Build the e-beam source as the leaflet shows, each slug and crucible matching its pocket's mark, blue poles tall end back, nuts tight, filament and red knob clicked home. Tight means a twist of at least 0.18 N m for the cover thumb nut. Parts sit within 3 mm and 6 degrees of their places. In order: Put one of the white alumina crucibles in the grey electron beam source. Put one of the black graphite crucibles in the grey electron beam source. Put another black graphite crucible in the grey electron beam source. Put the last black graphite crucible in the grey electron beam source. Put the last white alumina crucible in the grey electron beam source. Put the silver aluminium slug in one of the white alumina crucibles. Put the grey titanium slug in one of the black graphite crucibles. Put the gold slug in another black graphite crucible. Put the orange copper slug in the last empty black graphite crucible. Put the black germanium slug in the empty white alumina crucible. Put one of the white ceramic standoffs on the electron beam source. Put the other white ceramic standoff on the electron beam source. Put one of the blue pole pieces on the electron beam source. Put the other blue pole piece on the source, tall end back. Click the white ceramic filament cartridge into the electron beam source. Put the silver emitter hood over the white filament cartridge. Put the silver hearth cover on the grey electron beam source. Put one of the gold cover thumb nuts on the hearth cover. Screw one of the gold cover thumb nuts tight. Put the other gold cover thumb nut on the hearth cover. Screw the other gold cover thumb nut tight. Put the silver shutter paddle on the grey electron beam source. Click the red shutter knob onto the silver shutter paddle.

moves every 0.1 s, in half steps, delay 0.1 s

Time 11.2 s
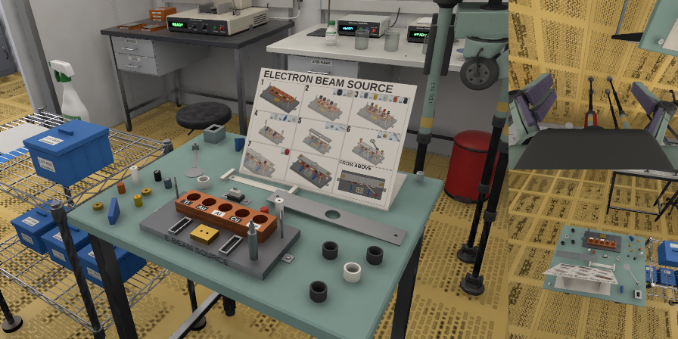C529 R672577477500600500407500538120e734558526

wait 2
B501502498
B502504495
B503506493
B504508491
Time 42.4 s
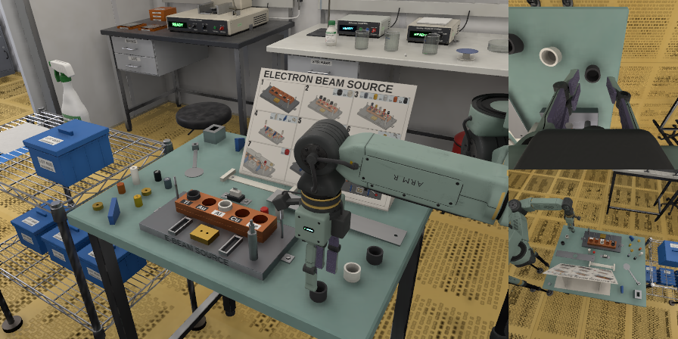C529 R525633393500600500445500416046e607582357

R500500500
hold
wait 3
R500514502
R502526502
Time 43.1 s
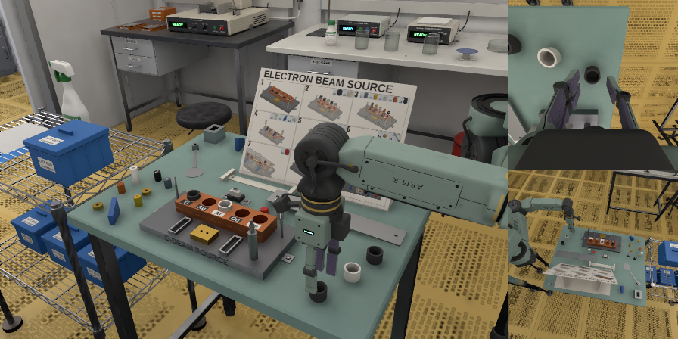C529 R525633392500600500445500416046e607582356

R502528502
R500522502
R500514500
R500504500
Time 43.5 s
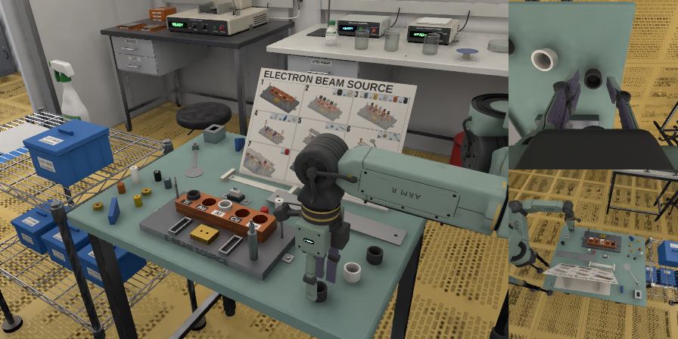C529 R525639393500600500445500416046e607585356

hold
R500500500500500500477
R500500500
hold
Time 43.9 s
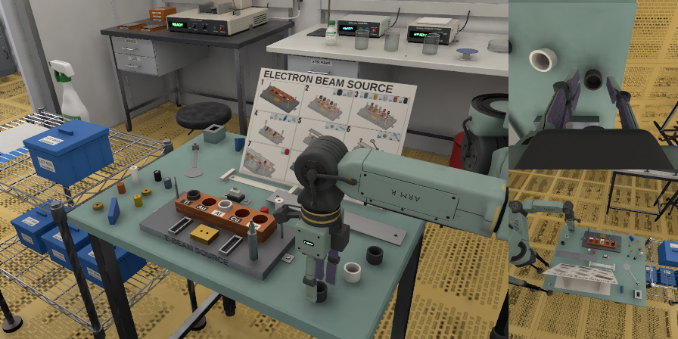C529 R525639393500600500445500416046e607585356

hold
hold
hold
R500496500
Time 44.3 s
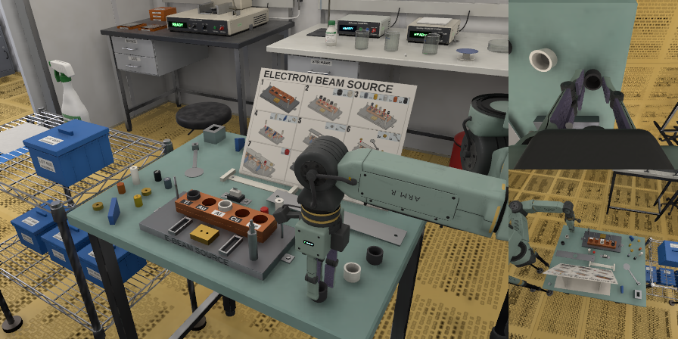C529 R525639393500600500445500416030e607585356

R500470502500500500492
R497442508
R489422526
R481418545
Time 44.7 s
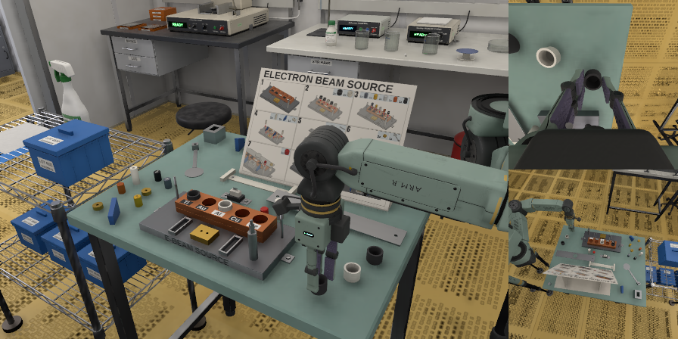C529 R525633394500600500445500416030e607582357

R471428568
R465444581
R457460592
R450474595
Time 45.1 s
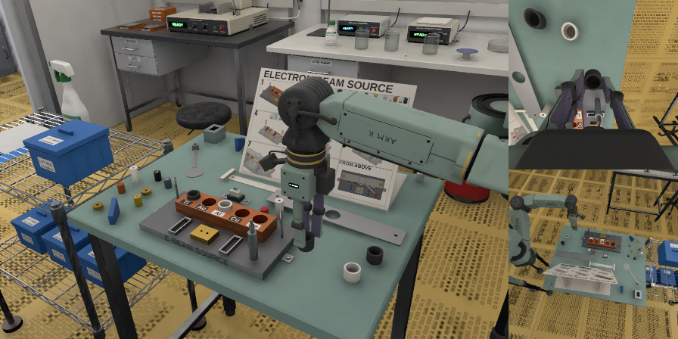C529 R518616409500600500445500416030e592571365

R446484594
R441492589e412502549
R435498586e407522550
R430502583e412516559
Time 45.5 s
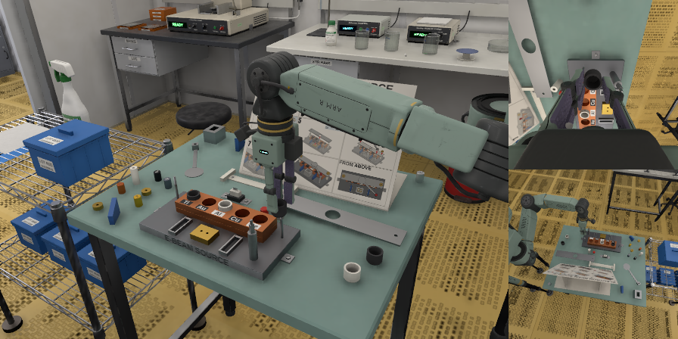C529 R505613429501600500445500416030e572571376

R423502577
R417502574
R415508566
R413514563
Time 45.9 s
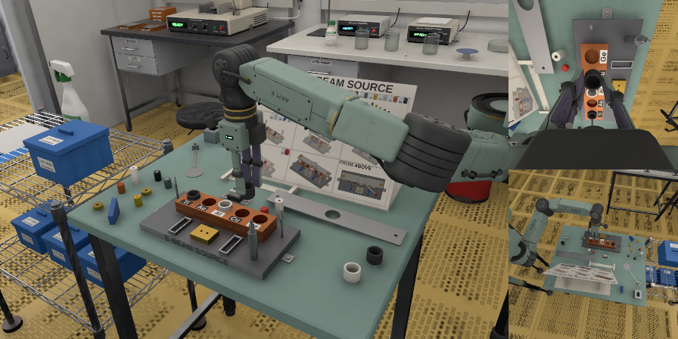C529 R489614446501600500445501416030e555572392

R417526556
R426538547
R450546529e472516544
R473546515
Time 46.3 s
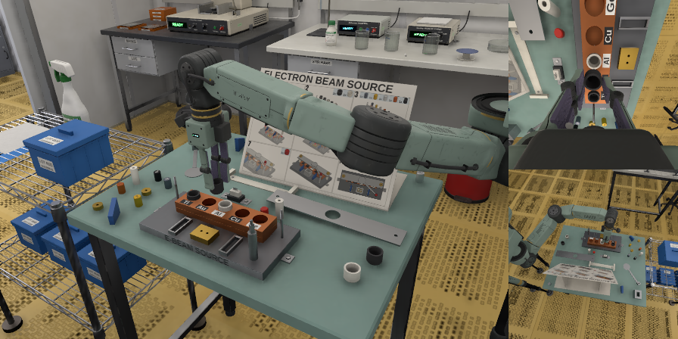C529 R474619456501600500445501416030e546575405

R489530504
hold
hold
hold
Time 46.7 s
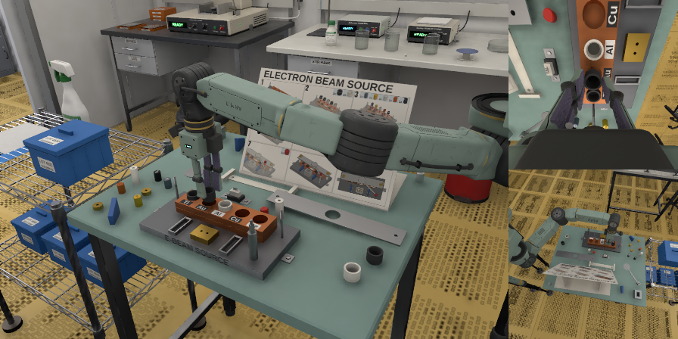C529 R470625459500600500445500416030e544577408

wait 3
R500502500
R498506500
R498510498
R500510500
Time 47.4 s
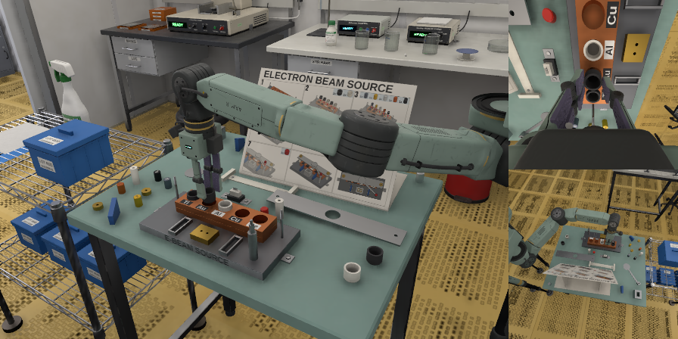C529 R470626458500600500445500416030e544577408

R500510500
R500510500
R500512500
R500512500
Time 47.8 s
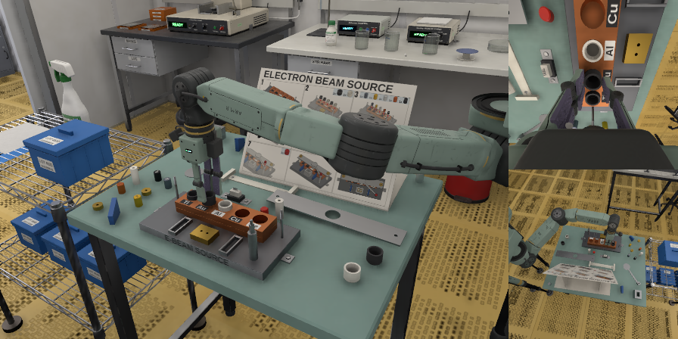C529 R470628458500600500445500416030e544578407

R500510500
R500510500
R500510500
hold
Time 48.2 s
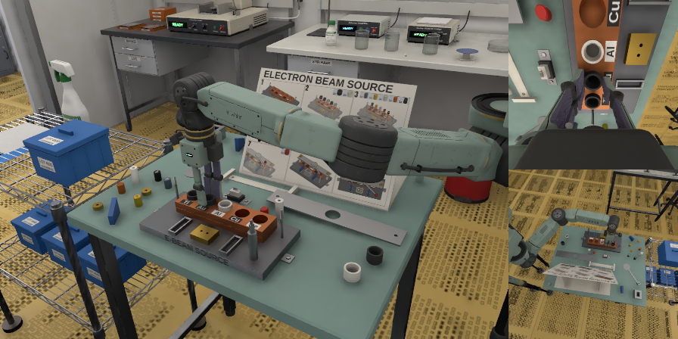C529 R470630458500600500445500416030e543579407

hold
R500502500500500500511
hold
hold
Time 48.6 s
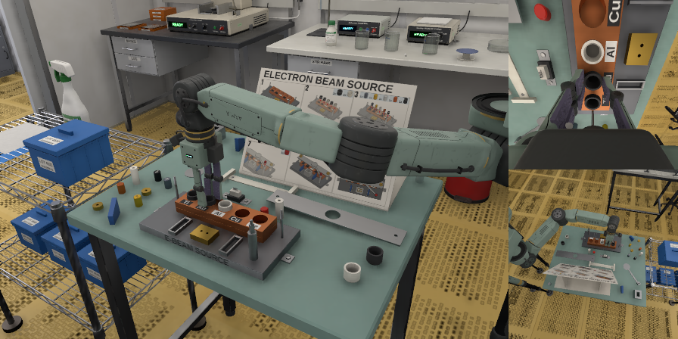C529 R470631458500600500445500416032e543580406

hold
hold
hold
R502488500
R506466499
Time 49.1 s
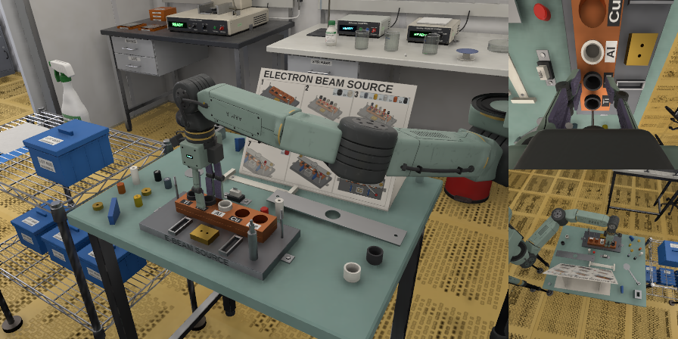C529 R470631458500600500445500416041e543580406

R506460499e502490502
R504476499e494520499
Re488542498
Re486546501
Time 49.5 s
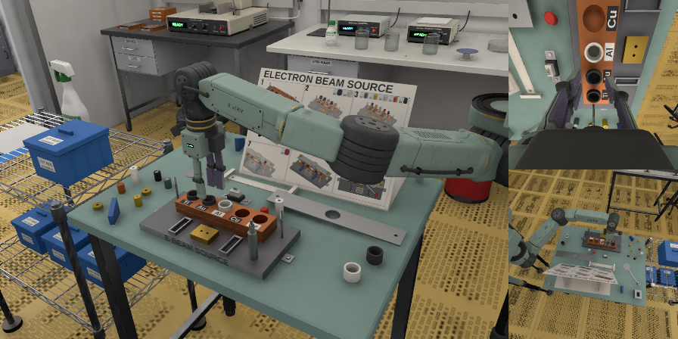C529 R471625458500600500445500416041e544579406

R506498499498500500505e490544500
R529480495e503528482
R557466490e517504462
R582470483e531498441
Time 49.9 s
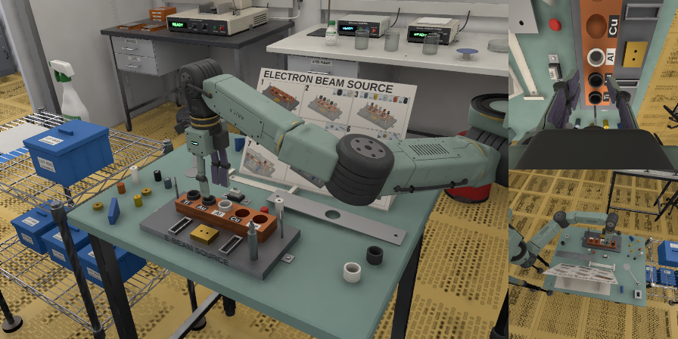C529 R477621457499600500445499416046e543588402

R598484477
R604494474
R603500472
R601504468
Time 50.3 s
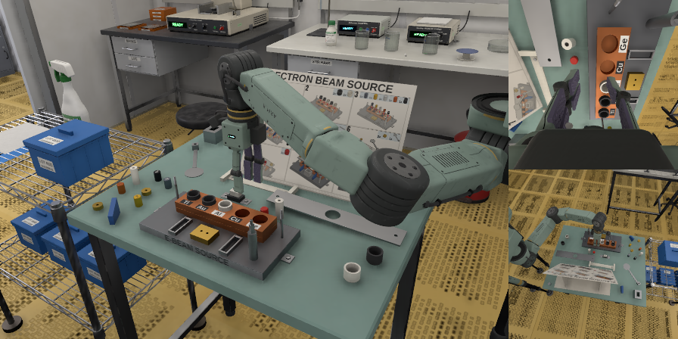C529 R498619452498600499445499416046e553589387

R603506462
R601506458
R598506455501500496500
R597506449e568526441
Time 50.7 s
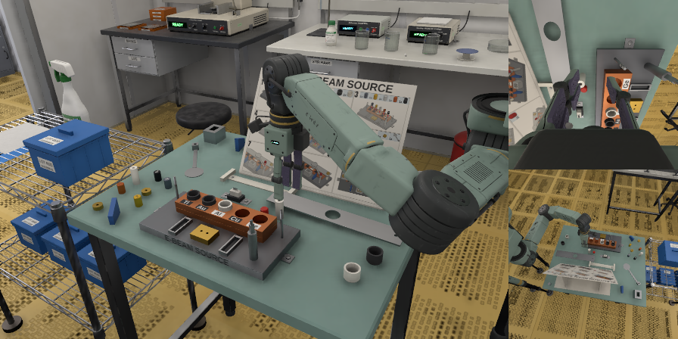C529 R520620443498600500445499416046e566592373

R592506444
R590506439
R587506439
R585512434
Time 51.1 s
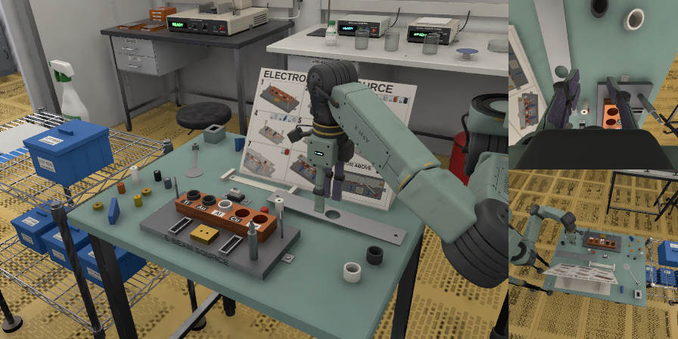C529 R536621432499600500445499416046e578596364

R581520434
R572530438
R560540448e590544476
R539546466e566540486
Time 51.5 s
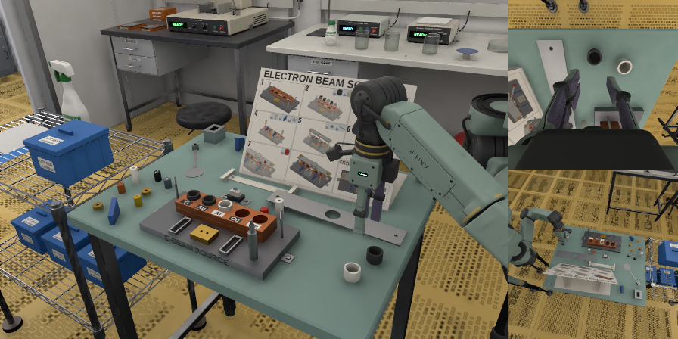C529 R553626419499600500445499416046e599605355

R519542483
R507524495
hold
hold
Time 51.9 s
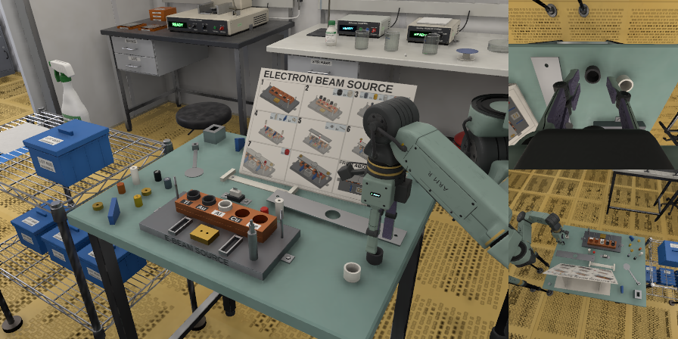C529 R557632416500600500445500416046e609612354

hold
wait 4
R500500502 B499500500
R497500504 B498501500
R497500508 B496502500
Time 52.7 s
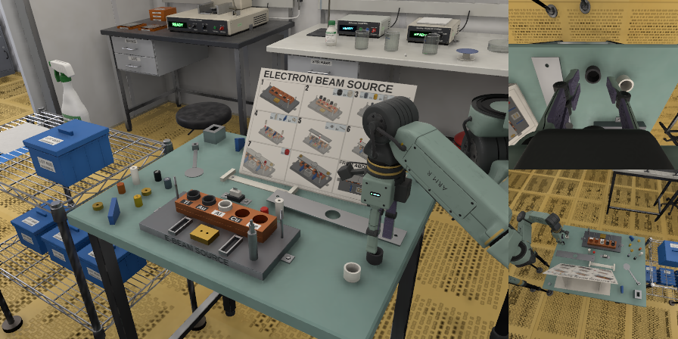C529 R557632416500600500445500416046e608611354

R494500511 B494503500
R493500515 B493504500
R491500517 B492505500
R489500518 B490506500
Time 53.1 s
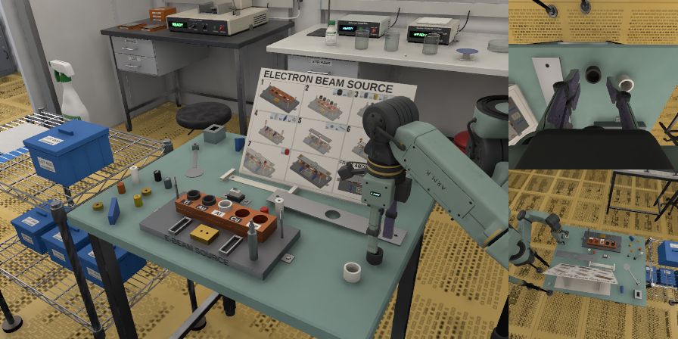C529 R557632416500600500445500416046e607610352

R488500520 B489506500
R487500524 B488506500
R487500526 B487506500
R487500526 B487507500
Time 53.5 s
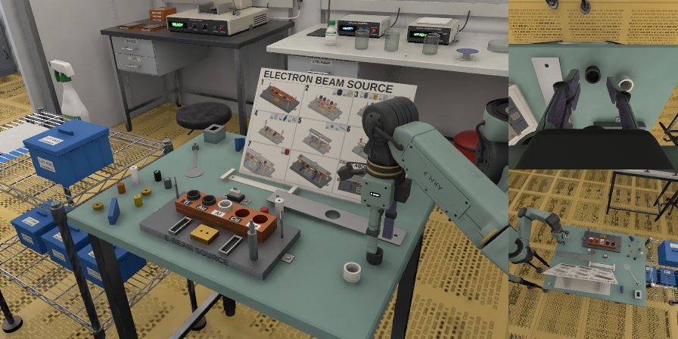C529 R557632416500600500445500416046e603608347

R485500526 B486508500
R483500527 B486508500
R484500530 B486508500
R486500530 B485508500
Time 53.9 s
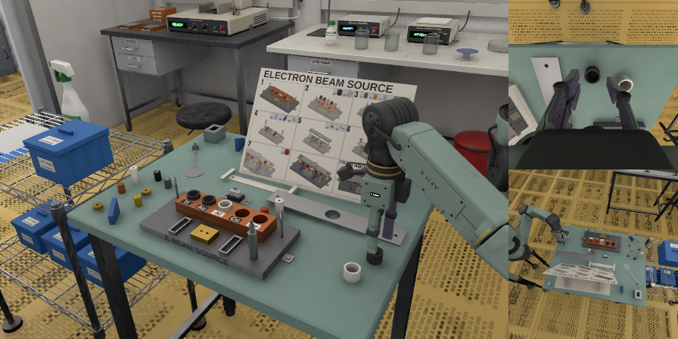C529 R557632416500600500445500416046e599605344

R485500528 B485508500
R485500526 B486507500
R485500526 B487507500
R487500524 B488507500
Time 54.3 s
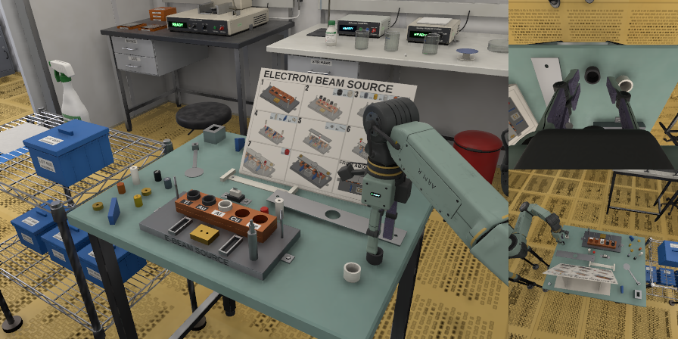C529 R557632415500600500445500416046e596603340

R488500522 B488506500
R488500522 B489506499
R490500521 B490505499
R491500517 B492505500
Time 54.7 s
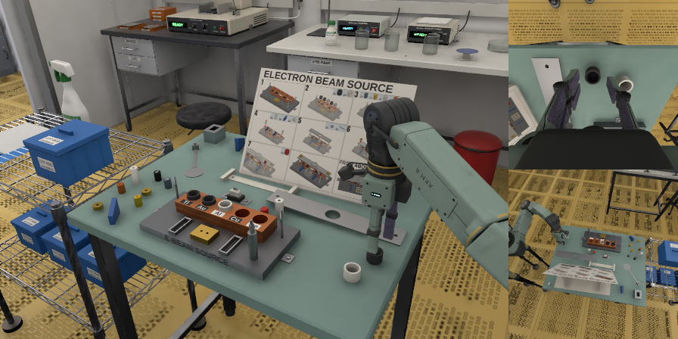C529 R557632415500600500445500416046e594601339

R492500513 B493504501
R494500509 B495503500
R497500508 B496502500
hold
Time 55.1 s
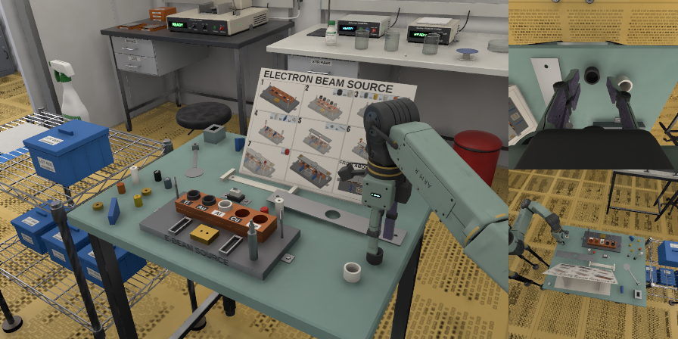C529 R557632415500600500445500416046e592600337

R500500502
hold
hold
hold
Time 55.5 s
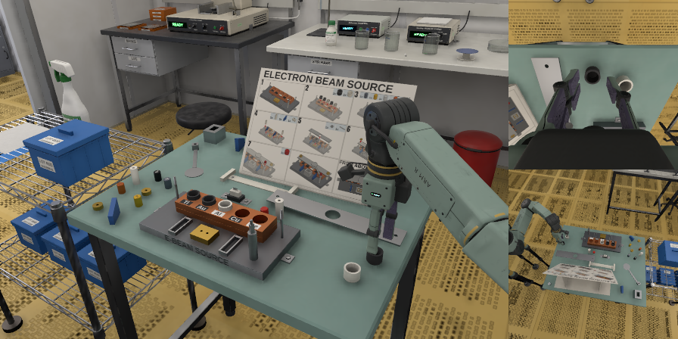C529 R557632415500600500445500416046e592600337

R499516504e507486497
R497530506e511478496
R497532504e513478494
R500526502e514484492
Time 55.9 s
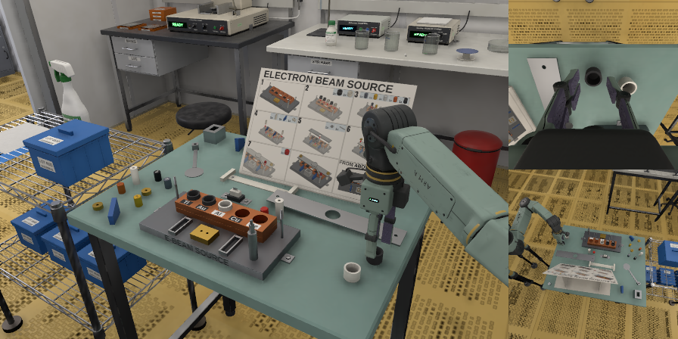C529 R556637416500600500445500416046e593597337

R500514500
hold
R500500500
R500500500500500500477
hold
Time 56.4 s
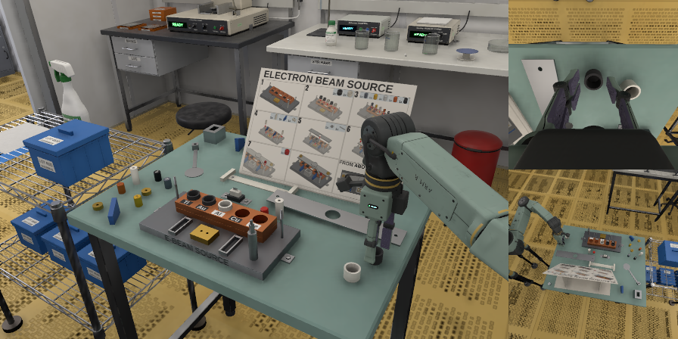C529 R556639416500600500445500416046e594596336

hold
hold
hold
hold
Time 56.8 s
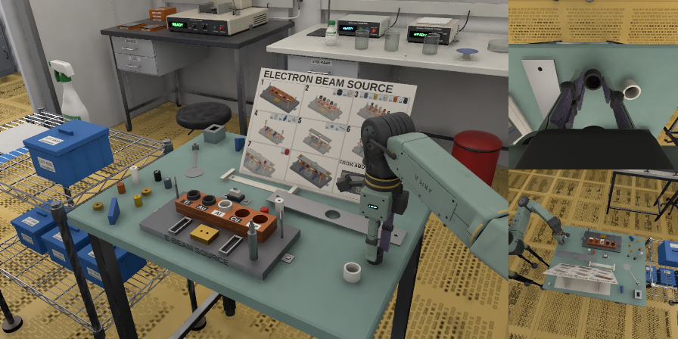C529 R556639416500600500445500416031e594596336

hold
hold
R498488502e502482500
R495466505e506450503
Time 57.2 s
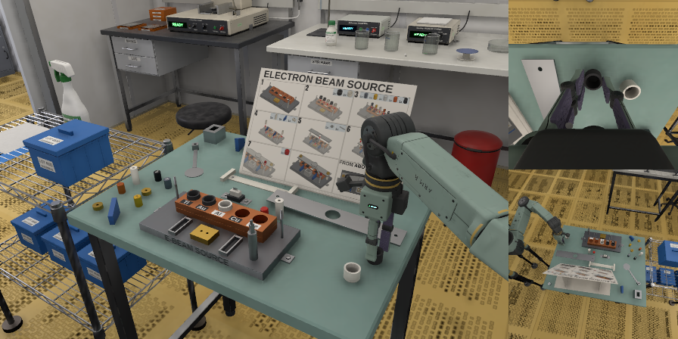C529 R556638416500600500445500416030e594594336

R483450517e491438515
R465446534e464450532
R448456549e443462546
R434464559
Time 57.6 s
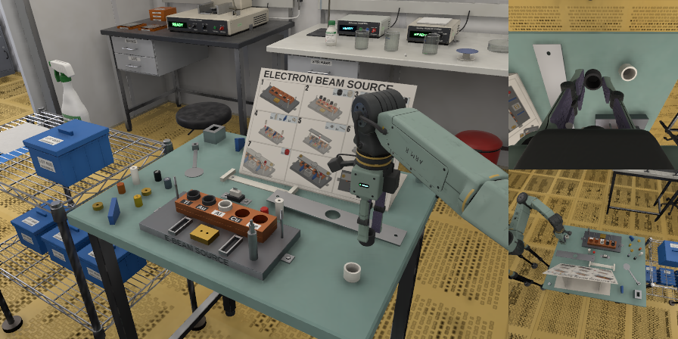C529 R549628423501600500445500416030e587583343

R426476562
R422484559
R415488555502500502500
R412490549
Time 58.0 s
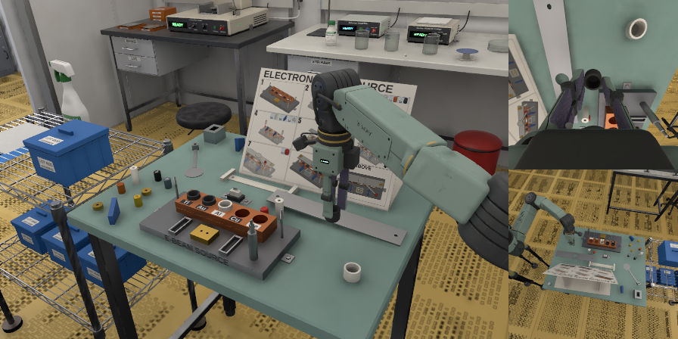C529 R535624434501600499445500416030e576579353

R409490540
R407490532
R400492524
R399494518
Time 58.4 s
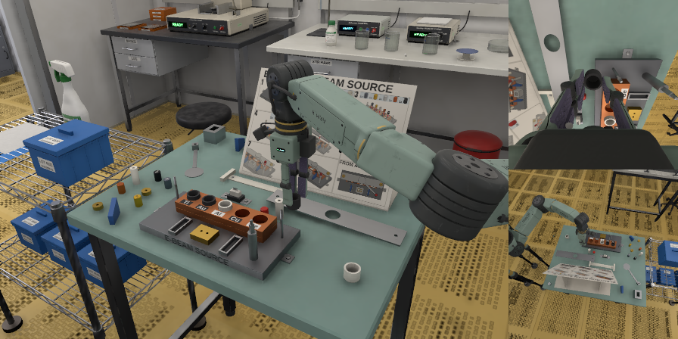C529 R515621443501600500445501416030e565578368

R402498513
R407506507
R424518504
R451528501
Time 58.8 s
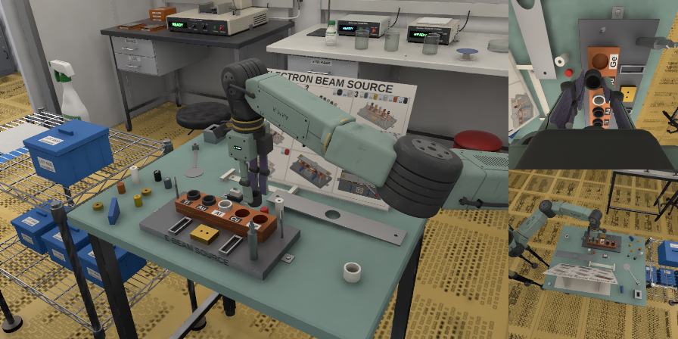C529 R495621445501600500445501416030e557579382

R472526499
hold
hold
hold
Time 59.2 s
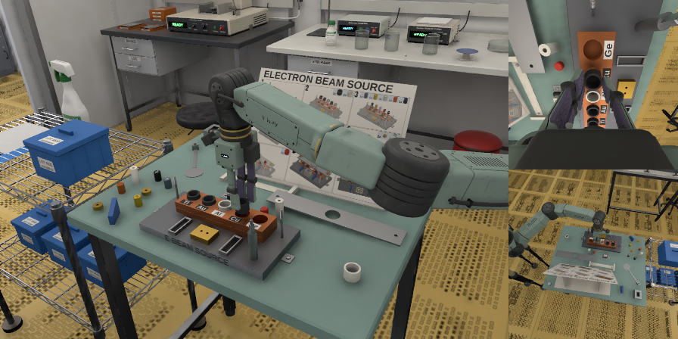C529 R490625445500600500445500416030e555581385

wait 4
R500502500
R498506502
R498510502
R500512502
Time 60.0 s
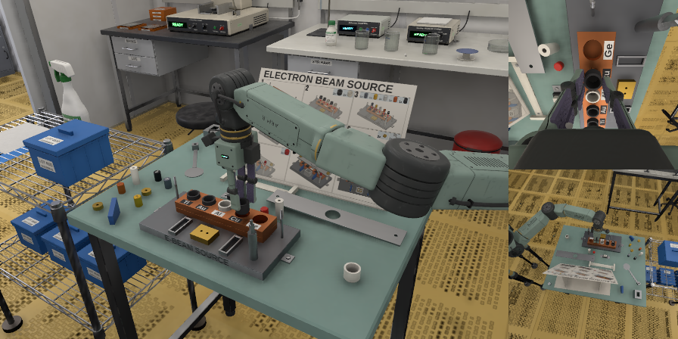C529 R490626445500600500445500416030e555581386

R500512500
R500510500
R500510500
R500512500
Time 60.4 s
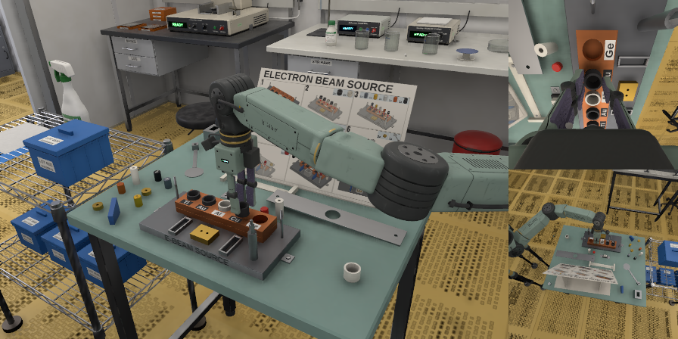C529 R489628446500600500445500416030e555583385

R500512498
R500512498
R500508500
hold
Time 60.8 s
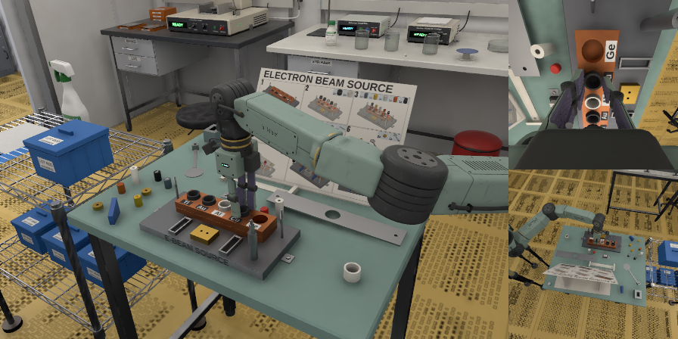C529 R490631445500600500445500416030e555584385

hold
R500504500500500500511
hold
hold
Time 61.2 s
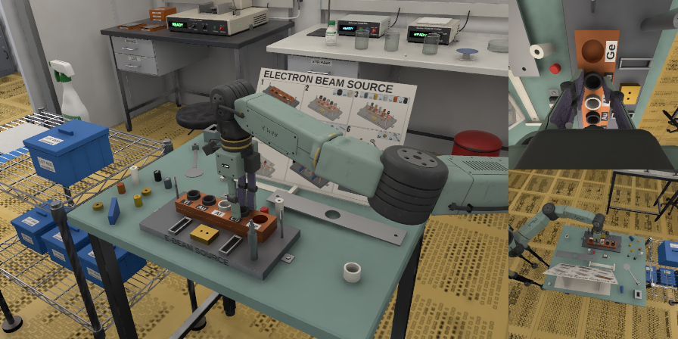C529 R490631445500600500445500416033e555584385

hold
hold
hold
R500484500
R503458496
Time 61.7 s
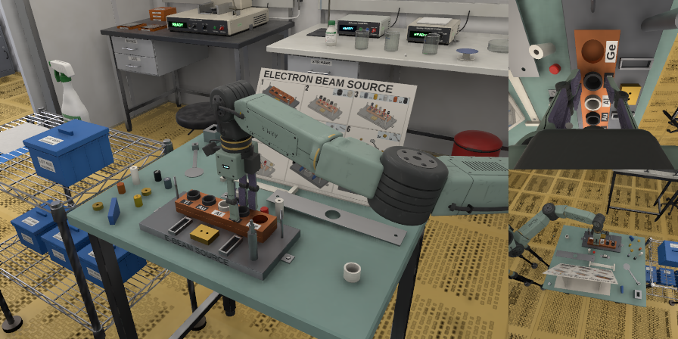C529 R490631445500600500445500416042e555583385

R514440488500500500505
R531440477
R550452460
R569472446
